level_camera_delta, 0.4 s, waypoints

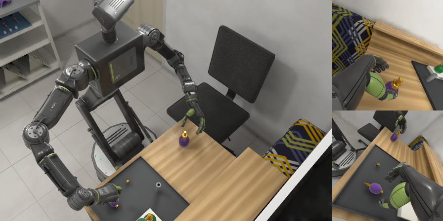R -221 1226 472, 0 100 0, 78 0 63, 52, tips 15 13 124, 23 81 126, 6 80 125, -10 41 66, -22 39 60. L 152 1228 846, -43 51 -75, -87 -1 49, 67, tips 15 -6 125, 21 -88 125, 4 -88 126, -13 -89 122, -27 -89 109. Base. Camera 1332, 2 79 62, 100 -2 0

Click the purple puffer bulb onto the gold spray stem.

R500513500499492501499t500500500m500500500r500500500l501500499 L500500501500500500499t500500500i500500500m500500500r500500500l500498500 B500500500
